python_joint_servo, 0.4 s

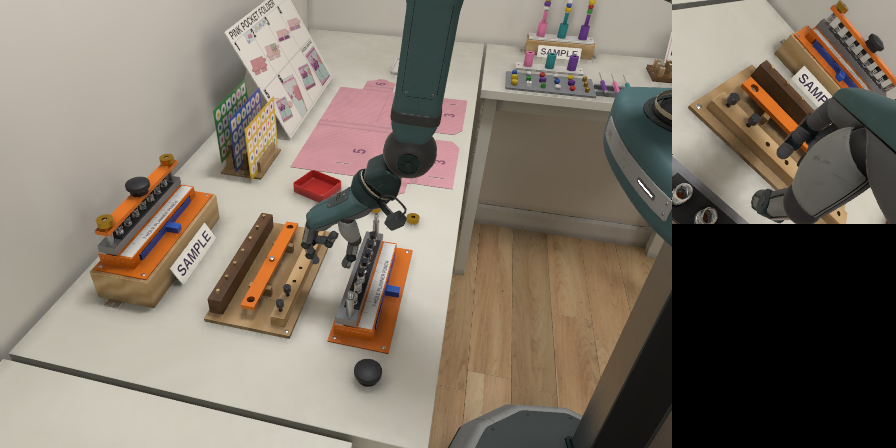R joints 6 55 122 -34 0, 531 -32 888, 0 0 -100, 99 -10 0, 22, tips 15 21 124, 15 73 125, 7 43 74. Torso joints 801. Base. Camera 469 657 1486, 6 -79 -60, -100 -8 0
arm.servo_j([0.100, 0.963, 2.121, -0.587, 0.000])
arm.gripper.move(0.022)
arm.move_thumb(0.015, 0.021, 0.124)
arm.move_index(0.015, 0.073, 0.125)
arm.move_middle(0.007, 0.043, 0.074)
torso.move(0.801)
base.move(0.000, 0.000, 0.000)

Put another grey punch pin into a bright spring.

arm.servo_j([0.049, 1.041, 1.899, -0.441, 0.003])
arm.move_thumb(0.015, 0.020, 0.125)
arm.move_index(0.015, 0.073, 0.126)
arm.move_middle(0.007, 0.044, 0.073)
